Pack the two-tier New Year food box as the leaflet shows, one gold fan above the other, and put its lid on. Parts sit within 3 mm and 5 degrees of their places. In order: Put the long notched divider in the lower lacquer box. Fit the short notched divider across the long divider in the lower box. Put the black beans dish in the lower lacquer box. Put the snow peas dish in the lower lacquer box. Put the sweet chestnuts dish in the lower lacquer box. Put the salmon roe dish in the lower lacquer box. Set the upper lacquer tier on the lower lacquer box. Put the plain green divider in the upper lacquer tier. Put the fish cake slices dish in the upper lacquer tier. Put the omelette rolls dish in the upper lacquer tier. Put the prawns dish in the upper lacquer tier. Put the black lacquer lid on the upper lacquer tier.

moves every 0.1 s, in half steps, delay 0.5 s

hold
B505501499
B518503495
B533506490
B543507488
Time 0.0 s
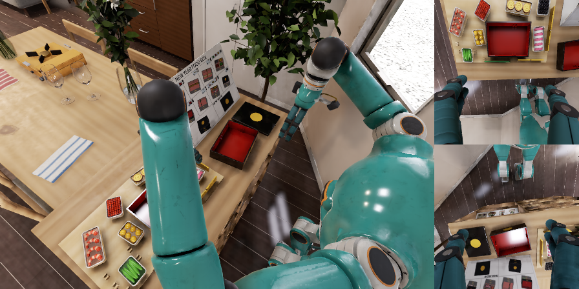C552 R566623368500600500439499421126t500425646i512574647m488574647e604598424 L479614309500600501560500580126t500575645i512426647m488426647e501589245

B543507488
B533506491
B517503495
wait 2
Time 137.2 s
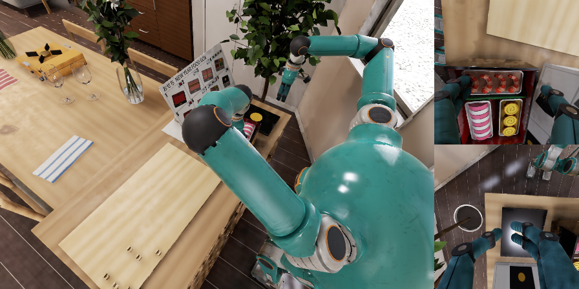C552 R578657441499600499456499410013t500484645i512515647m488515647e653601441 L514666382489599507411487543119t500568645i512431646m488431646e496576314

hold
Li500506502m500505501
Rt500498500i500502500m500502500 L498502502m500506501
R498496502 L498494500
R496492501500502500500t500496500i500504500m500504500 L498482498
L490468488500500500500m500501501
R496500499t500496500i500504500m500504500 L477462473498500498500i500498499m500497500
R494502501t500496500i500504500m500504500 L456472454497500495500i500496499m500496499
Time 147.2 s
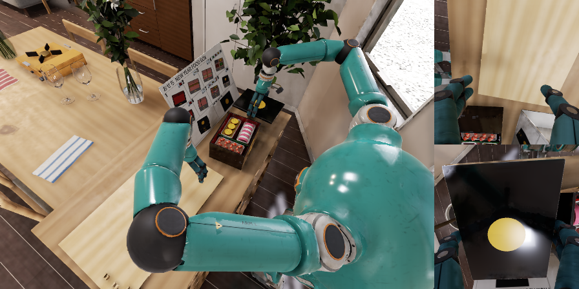C552 R551662436499600500442500418126t500418641i512582642m488582642e625604446 L477658343500600501410500543116t500568646i512435647m488434646e481583269

R459504441498562500500
R454510434498562500500e438494485
R446514422500562500500e423490476
R442516413500562500500e418494471
R447516420500562500500e423496468
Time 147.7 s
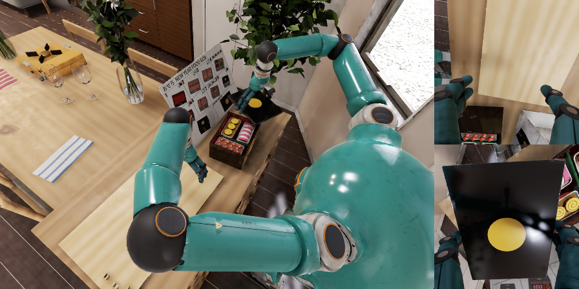C552 R542655422500600500410500457126t500418641i512582642m488582642e614600444 L477658343500600501410500543116t500568646i512435647m488434646e481583269

R457516438500560500500e440496472
R473516460500552502500
R486516477498540502500
R494508491498522502500
hold
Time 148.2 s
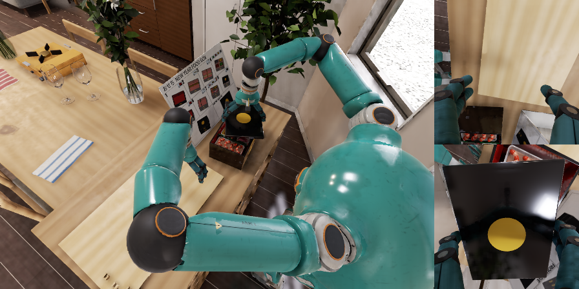C552 R528659401501600499401501515126t500418641i512582642m488582642e593599437 L477658343500600501410500543116t500568646i512435647m488434646e481584269

hold
hold
hold
Rt500510504i500490504m500490504
hold
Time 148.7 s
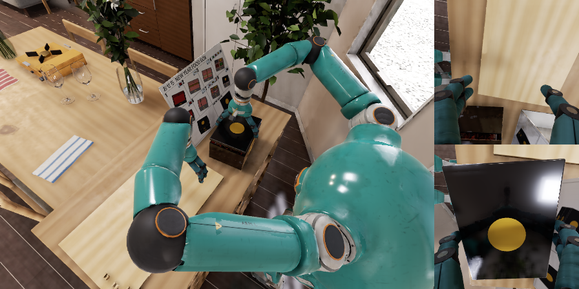C552 R524662395500600498410500544126t500418641i512582642m488582642e588599434 L477658343500600501410500543116t500568646i512435647m488434646e481584269

hold
R501508496500502498500
R502514492499502496500
R500510498
R498504508
R498502508502500500500
R500504502505500503500
R502506498
R502504498504500503500
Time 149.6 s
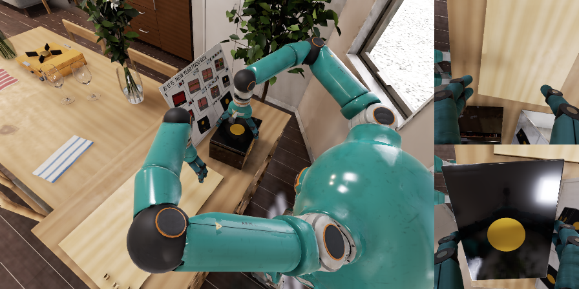C552 R524664394501600498410502544126t500417641i512581642m488581642e587600434 L477658343500600501410500543116t500568646i512435647m488434646e481584269

R500502498
hold
hold
R500502498t500506503i500496502m500496502
Rt500499500i500500501m500500501
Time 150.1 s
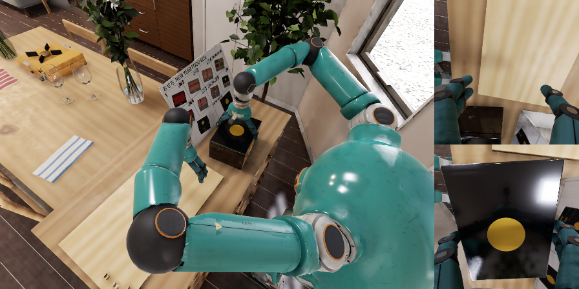C552 R524665395500600501410500544126t500417641i512581642m488581642e587601434 L477658343500600501410500543116t500568646i512435647m488434646e481584269

Rt500498499i500501499m500501499
Rt500497498i500502498m500502498
Ri500502498m500502498
Rt500498498
Ri500502499m500502499
Rt500498499i500502499m500502499
R500484502t500498499i500502499m500502499
R500456500i500502499m500502499
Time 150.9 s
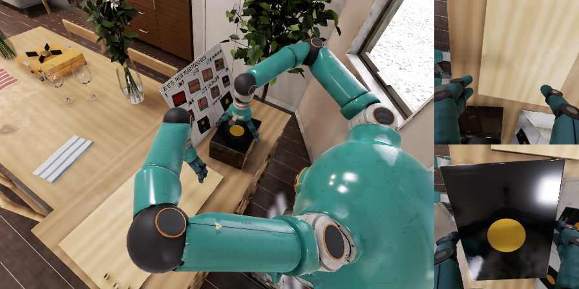C552 R524666394499600501410499544126t500414639i512584640m488584640e587601434 L477658343500600501410500543116t500568646i512435647m488434646e481584269

R509432498e511464494
R526420493e525454497
R539422489
R544438486
R535460489
